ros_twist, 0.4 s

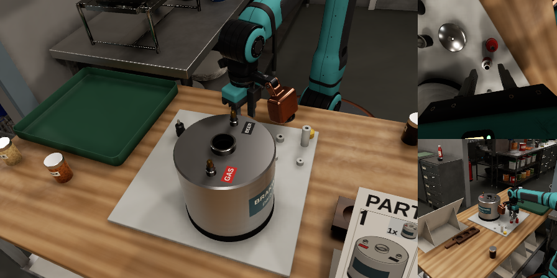R 554 -52 77, 0 0 -100, -98 17 0, 46. Base. Camera 1112 296 652, -54 -47 -70, -57 82 -11

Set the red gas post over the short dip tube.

twist: {linear: {x: 0.003, y: 0.000, z: -0.088}, angular: {x: 0.00, y: 0.00, z: 0.00}}
gripper: {position: 0.046}
cmd_vel: {linear: {x: 0.000, y: 0.000}, angular: {z: 0.000}}
